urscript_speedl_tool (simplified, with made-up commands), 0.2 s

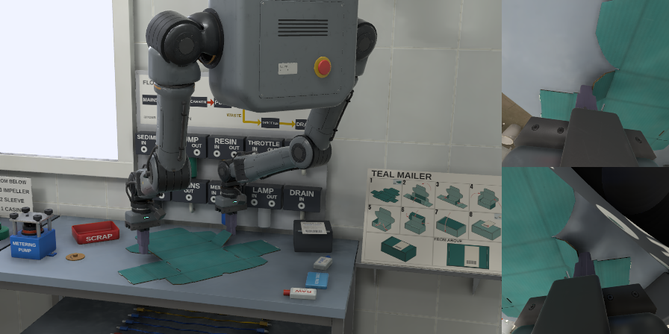R -59 690 2022, 0 100 0, 83 -1 56, 0. L -319 690 1845, 0 100 0, 83 0 56, 0. Base. Camera 731, 0 23 97, 100 -1 0

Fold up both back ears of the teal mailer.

right: speedl(in_tool([0.000, -0.065, -0.058, 0.00, 0.00, 0.00]), a=5)
right: rq_move(254)
left: speedl(in_tool([0.000, 0.063, -0.057, 0.00, 0.00, 0.00]), a=5)
left: rq_move(254)
set_base([0.000, 0.000, 0.00])
